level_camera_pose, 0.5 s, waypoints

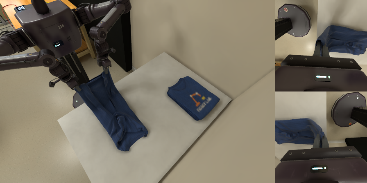R -399 729 486, 15 99 5, -66 6 75, 6. L -235 728 637, -7 99 -14, 66 -6 -75, 6. Base. Camera 942, 0 84 54, 100 0 0
R400682371515599505434506575006 L441682409493599486566494425006 B500500500

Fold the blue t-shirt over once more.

R409672361519598499435513575007 L451672398498598481565487425007
